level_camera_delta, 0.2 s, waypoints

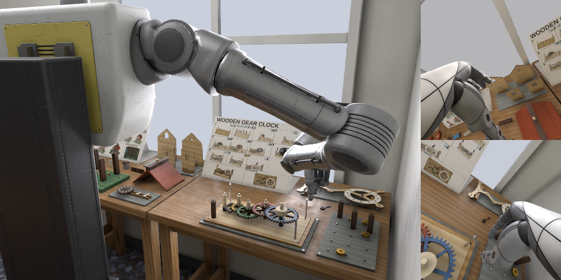R 329 484 976, -1 100 0, 57 0 82, 16, tips 15 28 134, 16 73 136, 7 47 79, -11 43 71. L -284 237 1385, 0 100 0, -33 0 -94, 104, tips 9 10 133, 25 -112 135, 6 -113 135, -11 -113 131. Base. Camera 607, -1 29 96, 100 2 0

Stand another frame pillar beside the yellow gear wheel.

R566499489500512499501t500500500i500499500m500500499r500500500 L500500500 B500501500
